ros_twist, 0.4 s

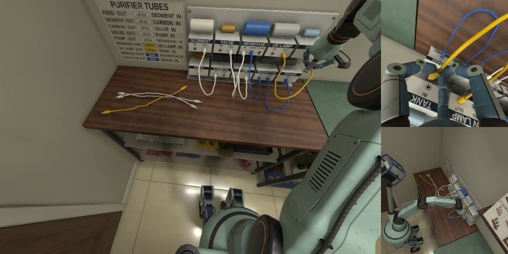R 609 -247 193, 28 -14 -95, 13 99 -11, 7, tips 0 -25 131, 5 -2 131, -5 -1 131. Base. Head 6 60. Camera 45 216 565, 49 5 -87, 10 -100 0

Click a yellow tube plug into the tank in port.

twist: {linear: {x: 0.065, y: -0.011, z: -0.019}, angular: {x: -0.18, y: 0.05, z: 0.54}}
gripper: {position: 0.018}
thumb: {thumb_x: 0.000, thumb_y: 0.000, thumb_z: 0.000}
index: {index_x: 0.000, index_y: 0.000, index_z: 0.000}
middle: {middle_x: 0.000, middle_y: 0.000, middle_z: 0.000}
cmd_vel: {linear: {x: 0.000, y: 0.000}, angular: {z: 0.000}}
head: {pan: 0.00, tilt: 0.00}
